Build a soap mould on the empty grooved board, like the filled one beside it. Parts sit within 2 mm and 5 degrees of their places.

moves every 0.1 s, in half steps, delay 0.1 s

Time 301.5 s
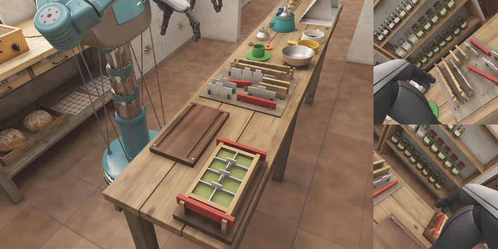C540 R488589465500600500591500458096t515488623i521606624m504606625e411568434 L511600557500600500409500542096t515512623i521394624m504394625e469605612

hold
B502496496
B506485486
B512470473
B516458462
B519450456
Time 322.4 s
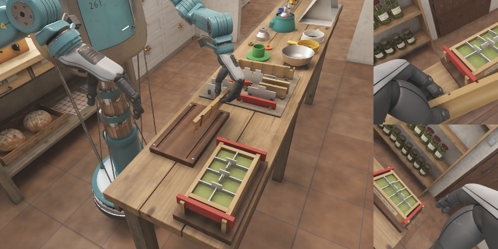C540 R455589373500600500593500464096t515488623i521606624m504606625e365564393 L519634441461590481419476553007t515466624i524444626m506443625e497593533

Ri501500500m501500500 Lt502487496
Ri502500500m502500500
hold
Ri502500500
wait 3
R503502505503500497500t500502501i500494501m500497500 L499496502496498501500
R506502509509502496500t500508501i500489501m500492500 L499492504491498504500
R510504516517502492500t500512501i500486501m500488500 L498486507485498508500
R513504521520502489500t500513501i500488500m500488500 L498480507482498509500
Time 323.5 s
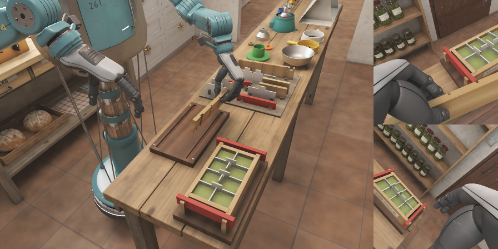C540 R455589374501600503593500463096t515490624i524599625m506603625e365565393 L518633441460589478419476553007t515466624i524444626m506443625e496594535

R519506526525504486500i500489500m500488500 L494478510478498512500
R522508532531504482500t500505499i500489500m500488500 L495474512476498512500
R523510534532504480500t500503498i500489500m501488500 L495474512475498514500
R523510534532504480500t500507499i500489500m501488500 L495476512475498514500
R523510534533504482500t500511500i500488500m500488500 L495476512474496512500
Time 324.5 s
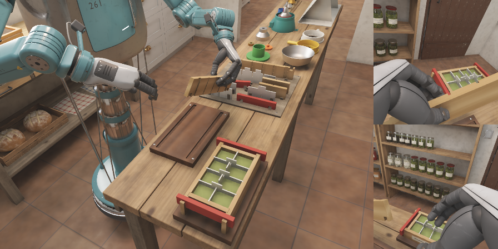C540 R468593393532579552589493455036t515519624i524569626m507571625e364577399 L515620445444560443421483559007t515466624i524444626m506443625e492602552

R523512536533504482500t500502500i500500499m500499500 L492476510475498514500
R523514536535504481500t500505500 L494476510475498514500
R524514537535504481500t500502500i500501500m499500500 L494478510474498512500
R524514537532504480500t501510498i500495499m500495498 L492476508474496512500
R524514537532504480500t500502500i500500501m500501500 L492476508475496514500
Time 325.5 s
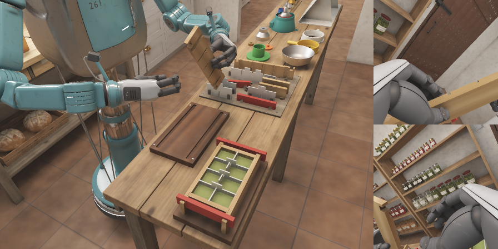C540 R481598413555521581583494445026t515527624i524567625m506568625e369600417 L511605449439514422421492560007t515466624i524444626m506443625e480609561

R526514539533506482500 L492480508478498512500
R526514539533504482500 L493482506480498511500
R524514539533504482500 L497488505485498508500
R524514539531504482500 L499490502491500504500
R521512534525504486500
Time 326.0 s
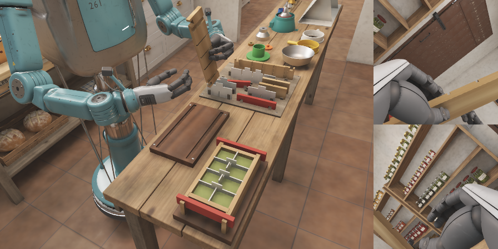C540 R488600423559486580580498440028t515525624i524568625m506568625e377610434 L510600451441493420420495559007t515466624i524444626m506443625e473613559

R517510527519502487500 L498498500498500500500
R513506518514502490500
R509504512511502495500
hold
R500500502502500500500
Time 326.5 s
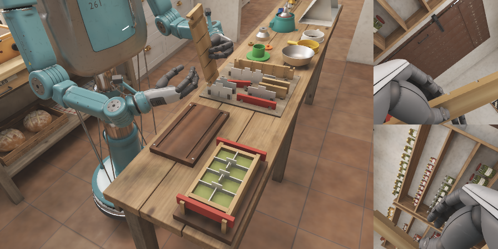C540 R492602430558467574578500438028t515525624i524568625m506568625e384614446 L509599451441491420420496559007t515466624i524444626m506443625e472613559

hold
hold
R504498507498500500500
R509492512
R515488519498502500500 L500500500
R518484524496502501500
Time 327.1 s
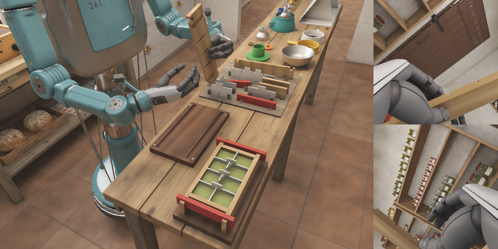C540 R493601431559467574578500438028t515525624i524568625m506568625e384614447 L509599451441491420420496559007t515466624i524444626m506443625e472613559

R514488523497502503500
R510490514e497500497
R506496507e497498497
Re500498498
hold
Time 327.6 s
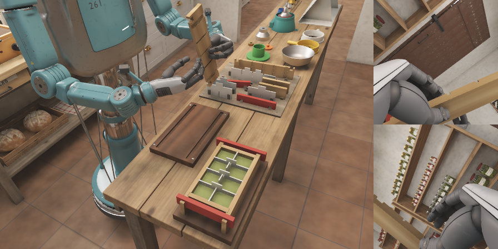C540 R496598436560469574578500437028t515525624i524568625m506568625e385614447 L509599451441491420420496559007t515466624i524444626m506443625e472613559

hold
R501498504500502498500
R502496508
R507494513500502500500
R513494518 Lt503486496m500505498
R517492520
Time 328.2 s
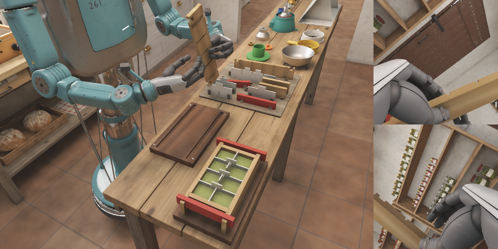C540 R497597437561469573577499436028t515525624i524568625m506568625e385614448 L509599451441491420420496559007t515466624i524444626m506443625e472613559

R517490520
R517490520
R517492520
R512492516
R509496510
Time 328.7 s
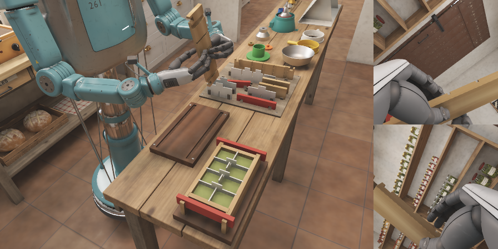C540 R502595442561469573577499436028t515525624i524568625m506568625e388614450 L509599451441491420420496559007t516466624i524444626m507443625e472613559

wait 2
R500500500
hold
Rt500503500i500497500m500498500
Rt500506500i500495500m500495500
Ri500495500
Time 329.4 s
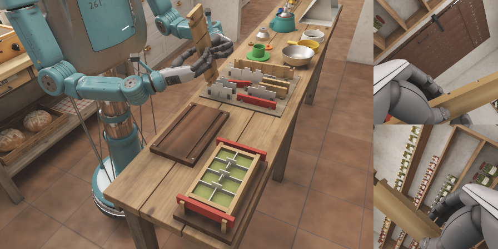C540 R503595444561469573577499436026t515527624i524567626m506567625e389614451 L509599451441491420420496559007t516466624i524444626m507443625e472613559

Rt500505500i500495500m500495500
Rt500504500i500495500m500495500
Rt500504500i500495500m500495500
Rt500504500i500494500m500495500
Rt500504500i500494500m500495500
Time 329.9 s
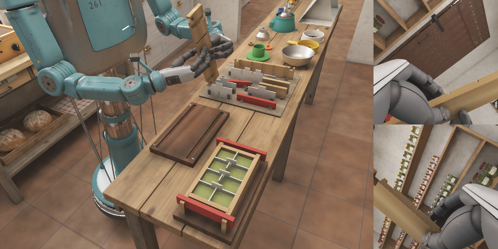C540 R503595444561469573577499436011t515534625i524559626m506559625e389614451 L509599451441491420420496559007t516466624i524444626m507443625e472613559

Rt500501500i500498500m500499500
Rt500506498i499498499m500499499
Rt501511497i499496498m500497498
Rt501513495i499494497m500495497
Rt501512496
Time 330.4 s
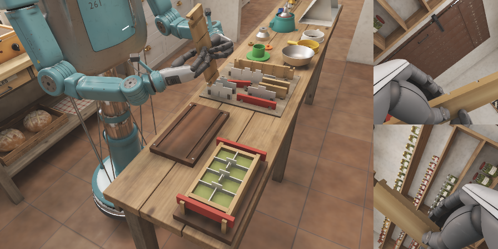C540 R503595444561469573577499436008t515535625i524558626m507558625e389614451 L509599451441491420420496559007t515466624i524444626m507443625e472613559

Rt501512496i499492498m499494498
hold
hold
hold
Lt503490497i499505499m499504498
Lt501496499i500502499m500501499
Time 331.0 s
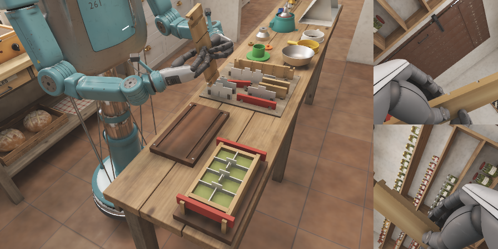C540 R503595444561469573577500436007t515535624i525557626m506557625e389614451 L509599451441491420420496559007t515466624i524444626m507443625e472613559

Lt500501500i500499500m500499500
Lt500501500m500499500
Lt500502500i500498500m500498500
Lt500502500i500497500m500497500
Lt500505500i500493500m500494500
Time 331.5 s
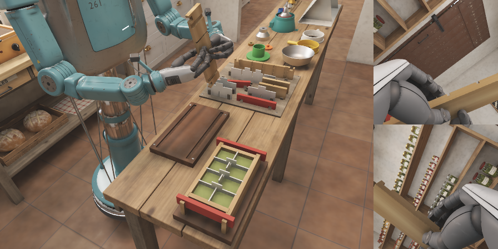C540 R503595444561469573577499436007t515535624i525557626m506557625e389614451 L509599451441491420420496559012t515469625i524443626m507441625e472613559

Lt500505500i500492500m500494500
Lt500503500
Lt500500499
Lt500499500
L503502505
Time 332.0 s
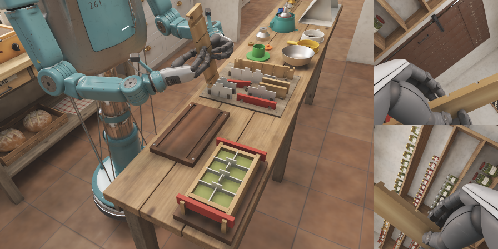C540 R503595444561469573577499436007t515535624i525557626m506557625e389614451 L509599451441491420420496559023t515472624i524434626m507435625e472613559

L509502512
L518504524
L525504535
L531504544
L534504547
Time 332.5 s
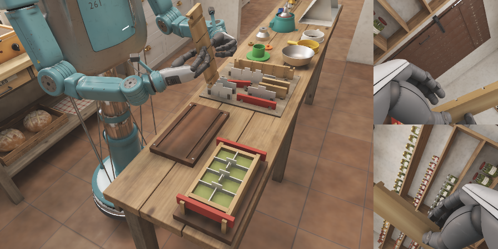C540 R503595444561469573577499436007t515535624i525557626m506557625e389614451 L514600457441491420420496559022t515472625i524434626m507435625e473612562

L531506542
L524504531
L513502518
Rt503512496i498492496
hold
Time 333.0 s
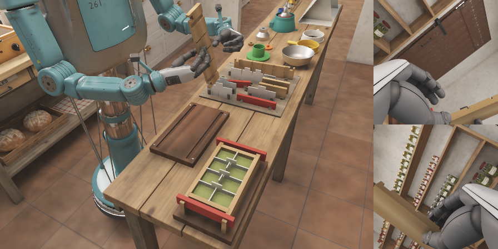C540 R503595444561469573577499436007t515535624i525557626m506557625e389614451 L520601465441491420420496559022t515472625i524434626m507435625e475611566

hold
R498502500497500503500 L506504509507496502500
R496504501493500504500 L513508519513490503500
R492508502487500507500 L520512530520486505500
R490514502482500513500 L523514536524484506500e519480563
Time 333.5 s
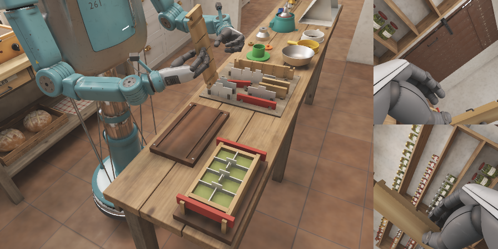C540 R502595444561473574577499436007t515534624i524556625m506557625e388614450 L522602468445495417417491555022t515472625i524434626m507435625e475611569

R488518503477498516500 L526516541528480506500
R488520503474498519500 L529516542530480505500
R486522503472500521500e467476424 L527518543531480507500
R484522504472500519500e471468423 L529518542529480507500
R485522506472498519500e476470436 L529516542529478507500
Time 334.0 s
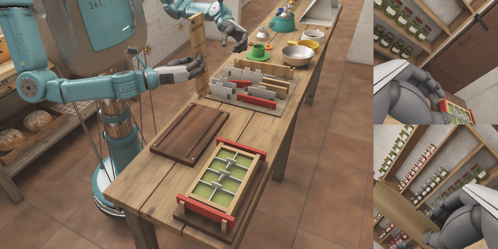C540 R499602445563500577577497437007t515534624i524556625m506557625e380611436 L529607479460516410410474535022t515472625i524434626m507435625e480604585

R487522505474498519500e485480463 L528516540530478505500
R487522505474498519500e491494488 L529518542531478507500
R487522507472498521500e493504506 L531518542531478507500
R487522507472500521500e497506511 L531518542531480507500
R487522505472500519500e500506510 L530516540530480505500
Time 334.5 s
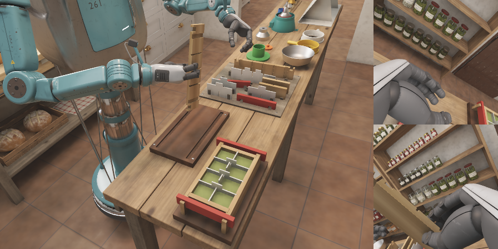C540 R495609447559531574579495439007t515534624i524556625m506557625e376607427 L538613490477539411408462508022t515472625i524434626m507435625e481602590

R487522505472500519500e502504508 L530516540530478505500
R489524505472498519500e505502505 L528518538531478507500
R489524507472498519500e507502504 L528518538531480507500
R488524509472498521500e509502504 L530518540531480507500
R488522509472500521500e511500502 L530518540531480507500
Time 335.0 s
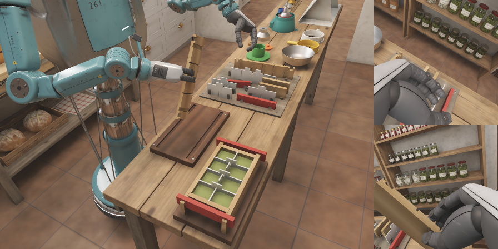C540 R492617448551559563581494441007t515534624i524556625m506557625e377608429 L546618501490561421411459479022t515472625i524434626m507435625e485600590

R489522507472498519500e515500501 L530518538532480507500
R489524507472498519500e515500503 L530518538532480507500
R490524509472498519500e517500504 L530518538530478505500
R488524509472500519500e519500504 L532518539530478505500
R488524509472500521500 L532520538531480507500
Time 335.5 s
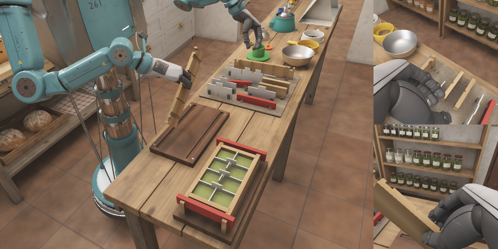C540 R488624449537581545582494443007t516534624i524556625m506557625e380608430 L555624512499580440420463452022t515472625i524434626m507435625e492597586

R490524509472498521500 L532518538531480507500
R490524509472498521500 L529518536531478507500
R488526509472498519500 L530520538530478505500
R488526509472498519500 L532520538530480505500
R490526511472498521500 L532520538531480507500
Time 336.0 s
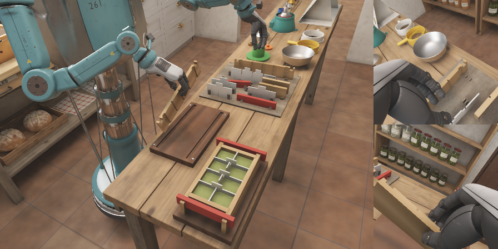C540 R484631451520595522584495446007t516534624i524556625m506557625e386608432 L563630523503594465434476429022t515472625i524434626m507435625e499594578

R492526508472500519500 L531520536531480507500
R492526508477500516500i498493498m500494497 L531522536531480507500
R493528506484500512500 L531522536530480505500
R497536503489500507500 L526520531526482504500
R496544501495498503500 L517522520517488502500
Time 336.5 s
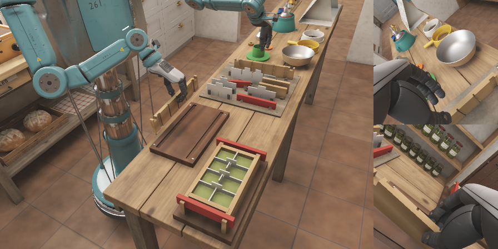C540 R482639452506600502585496447007t516534624i524557626m506557625e392608436 L572635534501600492450494414022t515472625i524434626m507435625e505590568

R499552502499498502500 L512532514511492502500
R498554500 L506540509506496501500
R500544500 L503546503504498501500
R500528500e496500501 L500550502
R500514500e500498498 L500540500
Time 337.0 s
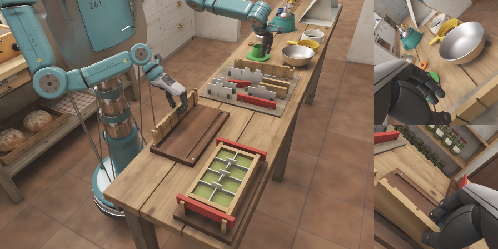C540 R482652452505600501585496448007t516534624i524557626m506557625e390610438 L574645537499600500455500411022t515472625i524434626m507435625e506590561

Re500498498 L500528500500500498500
L500514498
hold
hold
R500502500
R500504500499498502500t501513496m500495497 L500500502
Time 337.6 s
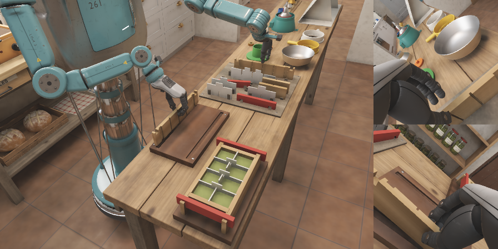C540 R482653452505600501585496448007t516534624i524557626m506557625e390610438 L574650537500600500455500411022t515472625i524434626m507435625e505591558

R500506502497494505500
R502508501497492505500
R502506500497492503500
R502504500
R500504500
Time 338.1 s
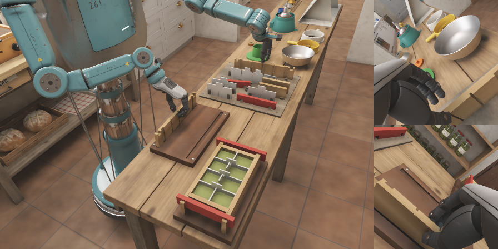C540 R482655452502600498588498452007t516535624i524557626m507557625e391609437 L574650537500600500455500411022t515472625i524434626m507435625e505591559

R500504500
R500506500
R500506500
R500508500
R500508500
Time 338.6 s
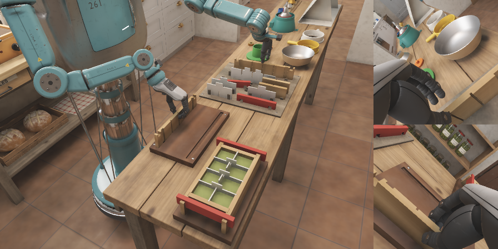C540 R482656452502600498588498452007t516535624i524557626m507557624e390609437 L574650537500600500455500411022t515472625i524434626m507435625e505591559

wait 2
Rt501506498i499496498m500498499
Rt500501500i500499500m500500501
Rt500499500i500501500m500501500
Rt500499500i500502500m500502500
Rt500498500i500503500m500503500
Rt500498500i500503500m500503500
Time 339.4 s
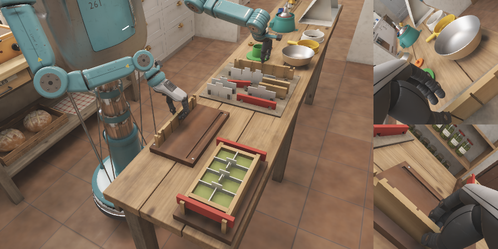C540 R482657452502600498588498452011t515533625i524558626m507558625e390610438 L574650537500600500455500411022t515472625i524434626m507435625e505591559

Rt500494500i500507500m500506500
Rt500496500
Rt500498500
hold
R500494500
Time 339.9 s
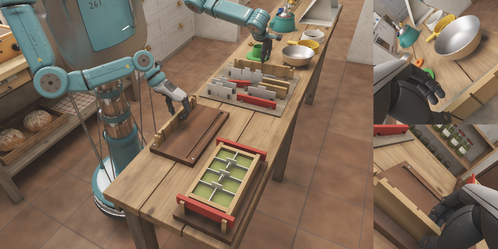C540 R482657452502600498588498452022t515528625i524565626m507564625e390610438 L574650537500600500455500411022t515472625i524434626m507435625e505591559

R500484500
R500468500
R500450500
R499440496
R495440489e511488477
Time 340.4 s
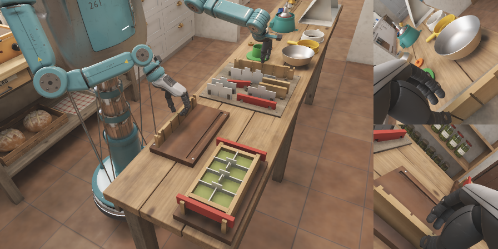C540 R482650452502600498588497452022t515528625i524566626m507565625e391609437 L574650537500600500455500411022t515472625i524434626m507435625e505591559

R490448476500500502500e503486470
R486462458
R479474439
R470480419
R465482406
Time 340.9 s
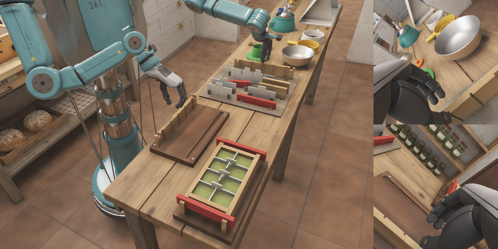C540 R479638443501600499588498452022t515528625i524566626m507565625e389606429 L574650537500600500455500411022t515472625i524434626m507435625e505591559

R463484400
R463484400500502502500
R463484400e450464448
R464484402e451460450
R463484400
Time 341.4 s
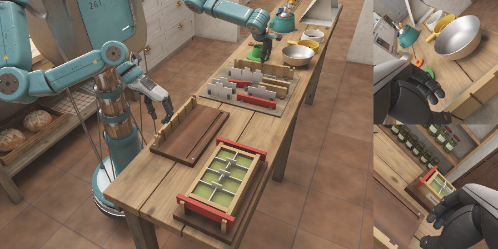C540 R469634417501600499588499452022t515528625i524566626m507565625e376598415 L574650537500600500455500411022t515472625i524434626m507435625e505591559

R461484400
R462484402500502500500
R464486402
R464484402
R465484408
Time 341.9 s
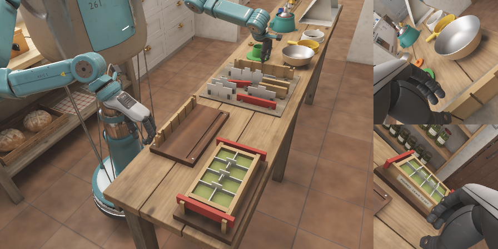C540 R459630391501600499587499451022t515528625i524566626m507565625e365588406 L574650537500600500455500411022t515472625i524434626m507435625e505591559

R469486417
R475490432502502501500
R481494449
R488494468500500500500
hold
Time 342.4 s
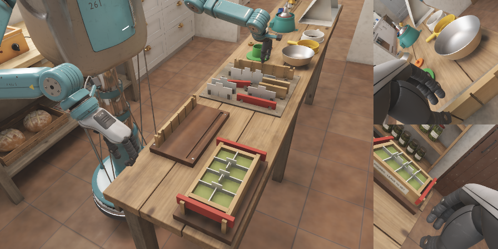C540 R452626371500600500587500450022t515528625i524566626m507565625e360581402 L574650537500600500455500411022t515472625i524434626m507435625e505591559

hold
R500502500
hold
L500504500
L500508500
L500514500
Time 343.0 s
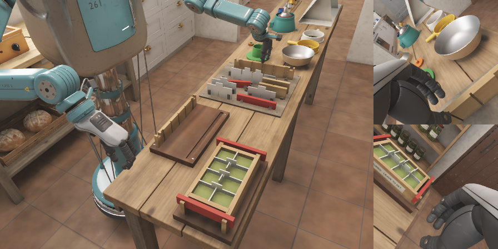C540 R451626369500600500587500451022t515528625i524566626m507565625e360580401 L574651537500600500455500411022t515472625i524434626m507435625e505591559

L500518500
L500524500
L500530500
L500528498
L500520500
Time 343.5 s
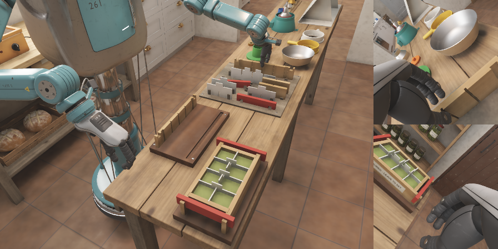C540 R451626369500600500587500451022t515528625i524566626m507565625e360580401 L574656537500600500455500411022t515472625i524434626m507435625e504591556

L500512500
hold
hold
hold
Lt500494500i499507500m499505500
hold
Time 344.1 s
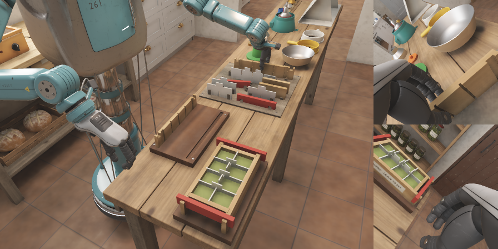C540 R451626369500600500587500451022t515528625i524566626m507565625e360580401 L574659537500600500455500411022t515472625i524434626m507435625e504592555

Lt500494500i500507500m500506500
Lt500494500i500507500m500506500
Lt500494500i500507500m500505500
Lt500500499i500502499m500506499
Lt501494498i499504498m500502499
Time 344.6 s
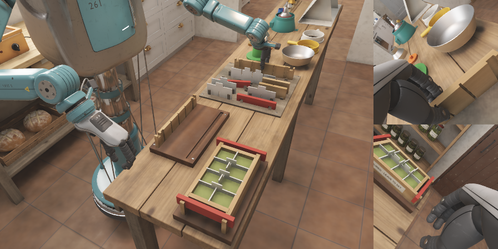C540 R451626369500600500587500451022t515528625i524566626m507565625e360580401 L574659537500600500455500411009t515466626i524443627m506442626e504592555

Lt501489496i499504497m500502498
Lt501486496i499505498m500502498
Lt501488496
L500496500t501489497m499504498
L500490500t501490497i498506498m499505498
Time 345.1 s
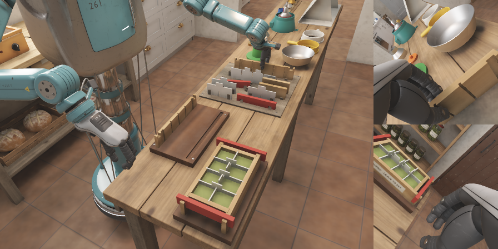C540 R451626369500600500587500451022t515528625i524566626m507565625e360580401 L574659537500600500455500411007t515465624i524443626m507442625e504592555

L500478500
L500464500
L500450502e510490524
L500436502
L500430500
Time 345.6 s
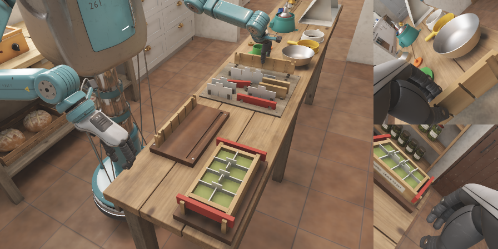C540 R451626369500600500587500451022t515528625i524566626m507565625e360580401 L574650537500600500455500411007t515465624i524443626m506442625e505591558

L500432500
L499444496500506502500
L496462493500518502500
L487474482500528500500
L478478468500534500500
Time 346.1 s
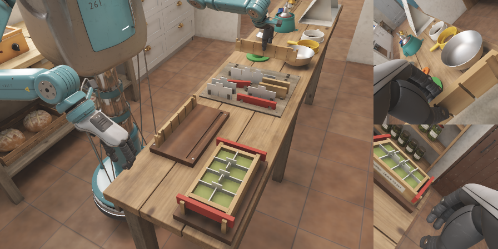C540 R451626369500600500587500451022t515528625i524566626m507565625e360580401 L573636536500600500447500415007t515465624i524443626m506442625e507588564

L467478450500536500500
L457480434500536500500
L449482424500536500500e495506495
L443486419499534502500e497506486
L442488415499532502500
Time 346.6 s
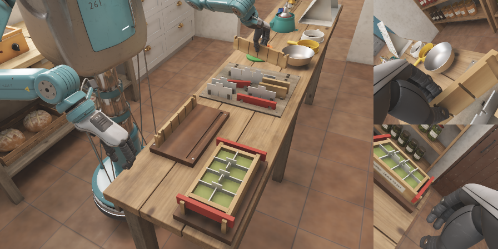C540 R451626369500600500587500451022t515528625i524566626m507565625e360580401 L562631520500600500423501437007t515465624i524443626m506442625e505590567

L442490413500530500500
L444492413500530500500
L442494413500528500500
L442496413500528500500
L442498413498526500500e492504450
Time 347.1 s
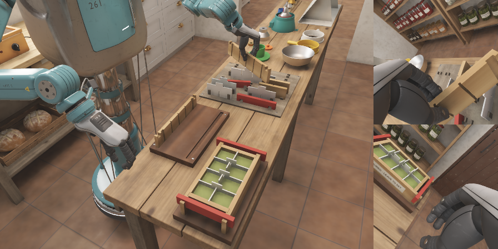C540 R451626369500600500587500451022t515528625i524566626m507565625e360580401 L547629497500600500408501460007t515465624i524443626m506442625e502593557

L442498413498526500500e492500449
L442500413500526502500e489502447
L442500413500528500500e484502444
L442502413500528500500e482500445
L442504413498528500500e480498445
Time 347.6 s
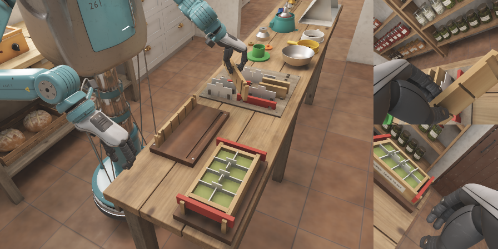C540 R451626369500600500587500451022t515528625i524566626m507565625e360580401 L531629474500600500401500484007t515465624i524443626m506442625e499594543

L440506414498528500500e479496446
L442508413500530500500
L442510415500532500500
L443512417498534500500
L448514422498536500500
